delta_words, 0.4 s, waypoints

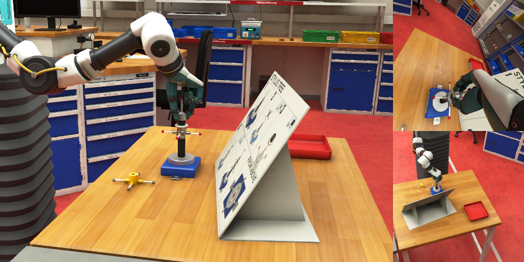R -36 282 1138, 0 100 0, 59 0 81, 14, tips 15 33 124, 24 61 125, 6 63 125, -10 40 63, -21 39 57. Base. Camera 437, 0 28 96, 100 -2 0

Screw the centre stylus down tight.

R right 2 away 2 cw 53 close 14t502522492i498490496m499487495r500500495l500500497 B500501500
